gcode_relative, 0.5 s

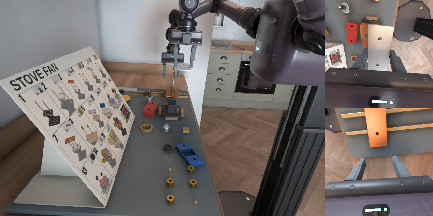R 454 -281 93, 0 0 -100, 100 -1 0, 62. L 423 -2 218, 0 0 -100, -100 2 0, 49. Base. Camera 499 789 381, 0 -91 -40, -100 -2 5

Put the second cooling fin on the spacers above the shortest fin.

T1 G91 G1 X0.9 Y0.1 Z0.1
T2 G91 G1 X19.0 Y0.7 Z-0.1 A0.0 B0.0 C0.0 S39.0
